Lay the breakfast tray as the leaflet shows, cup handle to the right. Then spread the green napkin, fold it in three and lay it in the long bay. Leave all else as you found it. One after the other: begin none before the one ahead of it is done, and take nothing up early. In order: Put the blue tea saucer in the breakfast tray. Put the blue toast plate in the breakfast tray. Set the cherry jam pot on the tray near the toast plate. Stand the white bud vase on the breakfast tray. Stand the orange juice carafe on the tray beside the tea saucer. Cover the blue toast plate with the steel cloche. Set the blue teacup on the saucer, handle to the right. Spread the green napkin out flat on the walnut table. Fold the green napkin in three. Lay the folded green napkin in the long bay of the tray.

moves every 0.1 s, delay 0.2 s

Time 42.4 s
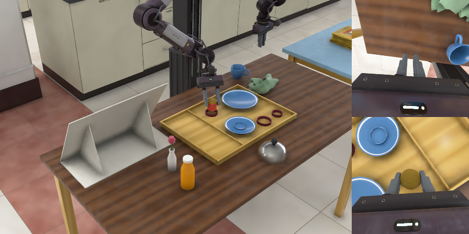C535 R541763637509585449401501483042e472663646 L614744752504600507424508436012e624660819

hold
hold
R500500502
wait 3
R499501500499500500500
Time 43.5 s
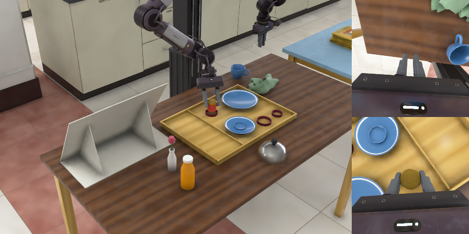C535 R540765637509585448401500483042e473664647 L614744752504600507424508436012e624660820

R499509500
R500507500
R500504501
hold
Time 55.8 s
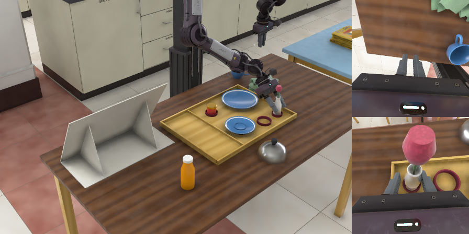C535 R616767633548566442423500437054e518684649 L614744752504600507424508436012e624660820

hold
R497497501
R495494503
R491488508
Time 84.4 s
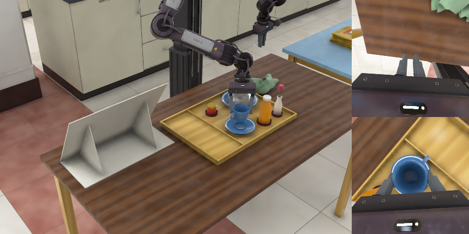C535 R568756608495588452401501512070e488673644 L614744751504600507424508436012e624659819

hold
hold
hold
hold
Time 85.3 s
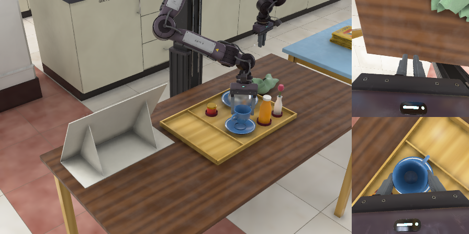C535 R568756608494588452401501513070e488674644 L614744752504600507424508436012e624659819

R498505501
R497507501
R497509501500501501500
R498509501
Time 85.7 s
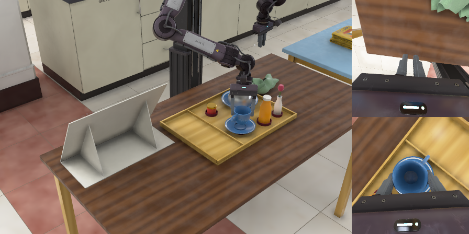C535 R568758608494588453401501513070e489674644 L614744752504600507424508436012e624659819

R498508501500500500500
R499507501
R499505501
R500503501
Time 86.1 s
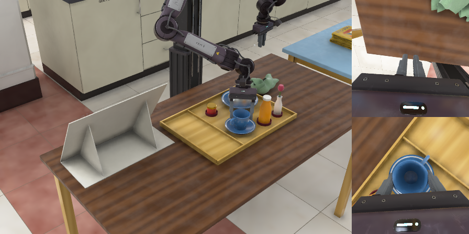C535 R567762608493588453401500513070e490674643 L614744752504600507424508436012e624659819

hold
hold
hold
R499502501500500499523
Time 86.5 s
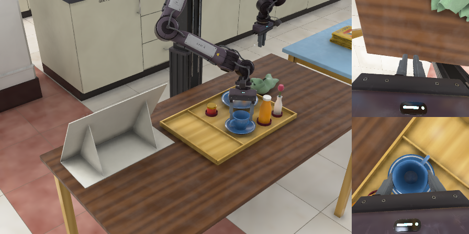C535 R567763608493588452401499513070e491674643 L614744752504600507424508436012e624659819

hold
hold
hold
hold
hold
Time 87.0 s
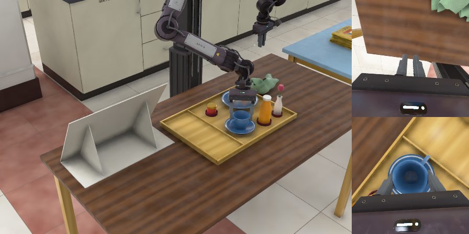C535 R567763608493588452401500513072e491674643 L614744752504600507424508436012e624659819

R499499501500500500500
R499499501
R500497502
R500494503
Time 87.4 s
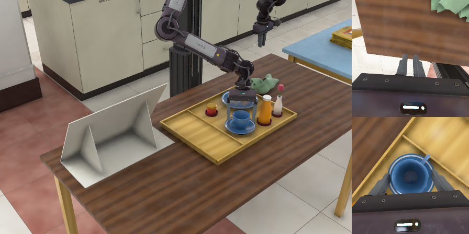C535 R567764608493588452401500513093e491674643 L614744752504600507424508436012e624659819

R500487507
R500477511
R500470513
R500466513
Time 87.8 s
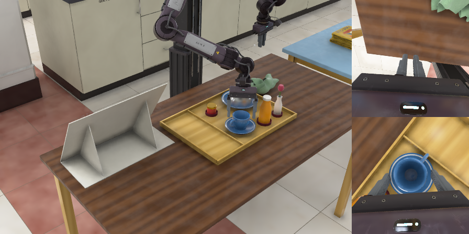C535 R568758611494588453401500513093e489674644 L614744752504600507424508436012e624659819

R500469511
R500478507
R500488504
hold
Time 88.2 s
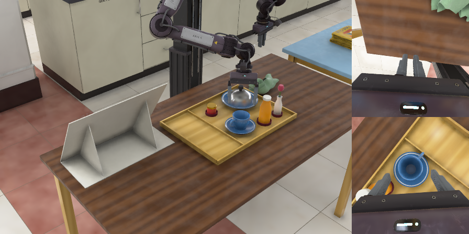C535 R568745615494588452401500513093e485673647 L614744752504600507424508436012e624659819

hold
hold
hold
hold
hold
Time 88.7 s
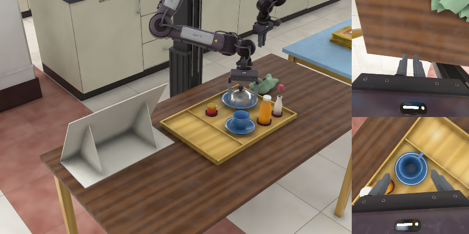C535 R568745616493588452401500513093e485673647 L614744752504600507424508436012e624659819

R499500501
hold
hold
R499499501
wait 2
B497507495
B492518487
B486530478
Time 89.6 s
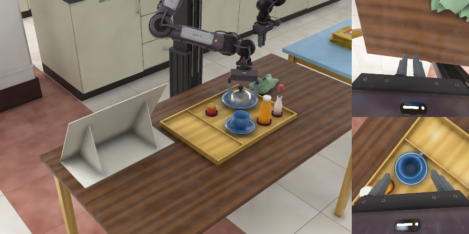C535 R568745616493588453401500514093e484673648 L614744752504600507423508436012e625659820

B481541472
B477549466
B476554462
B476555461
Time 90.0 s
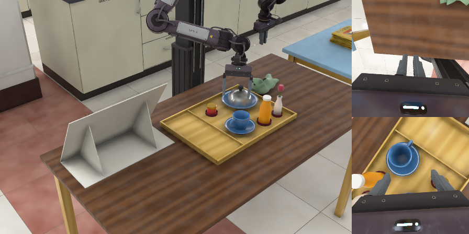C535 R562744633489588453402500522093e481673670 L619744764505600506418508443012e636659831

B476553463
B478548466
B482540471
B487529478
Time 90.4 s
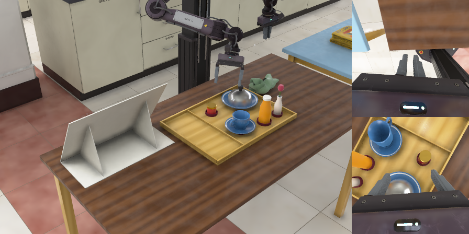C535 R556744656484588455406500533093e480673702 L629744780506600505412507453012e652660844

B492517487
hold
hold
hold
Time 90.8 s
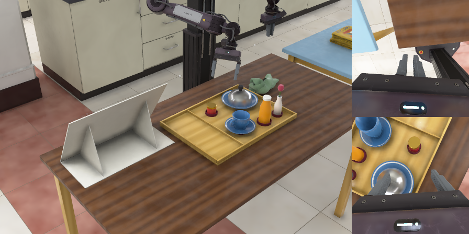C535 R555744665482588455407500537093e481673715 L632744785506600505410507457012e658660848

hold
hold
hold
hold
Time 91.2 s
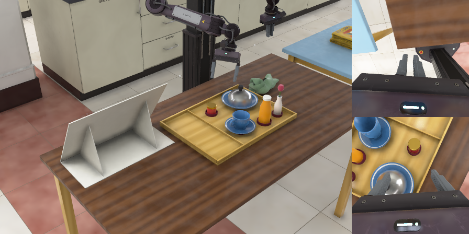C535 R554745663482588456407500537093e481673714 L632744784506600506410508456012e658659848

hold
hold
hold
R503500503501496501460 L501497495499504500527
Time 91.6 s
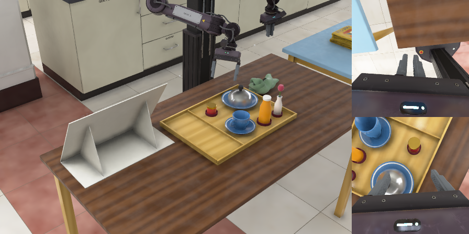C535 R554745664482588455407500537093e481673714 L632744785506600505410508456012e658659848

R507501508501491502460 L504495488498509501500
R513503512502484503460 L509491479497516502500e511499487
R518504514504478504460 L512489471496522502500e519494480
R521505517505474505460 L514489464495526502500e523490477
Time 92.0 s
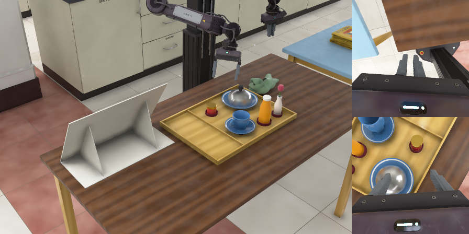C535 R558745667486588455403496524076e481672712 L634742779505600502405505469013e660660845

R522505519505473506471 L514490462494527503500e519492477
R522505519504473506500 L514493462494527503500e511499480
R522505520504472505500 L514497462494527503500e506504480
R522505520505472505500 L514500462494527503500
